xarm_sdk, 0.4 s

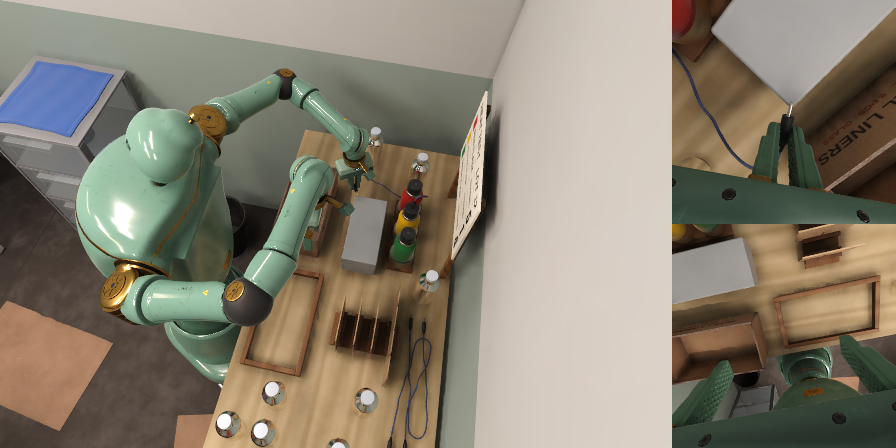R 411 30 373, 0 0 -100, 0 -100 0, 110. L 476 350 120, 7 -5 -100, -87 -50 -4, 11. Base. Camera 547 -517 1355, -7 50 -87, 98 18 2
right.set_servo_cartesian([410.6, 30.4, 372.9, 180.0, 0.1, 0.0])
right.set_gripper_position(850)
left.set_servo_cartesian([476.0, 349.9, 120.0, -177.9, -4.3, -60.4])
left.set_gripper_position(82)
base.move(0.0, 0.0, 0.0)

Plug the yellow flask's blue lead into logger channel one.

right.set_servo_cartesian([410.6, 30.3, 372.9, 180.0, 0.0, 0.0])
left.set_servo_cartesian([473.8, 336.0, 119.8, -178.9, -3.8, -42.6])
left.set_gripper_position(2)
base.move(-0.1, 0.0, 0.0)
